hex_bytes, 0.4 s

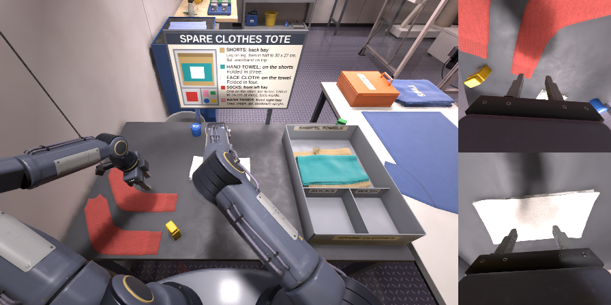R -40 713 565, 1 98 17, -100 0 5, 74. L -311 653 424, 16 98 9, -26 -4 96, 45. Base. Head 0 49. Camera 784, 0 75 66, 100 0 0

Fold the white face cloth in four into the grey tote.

7BF7F89D080080080052B800800800800800800983800800800800800
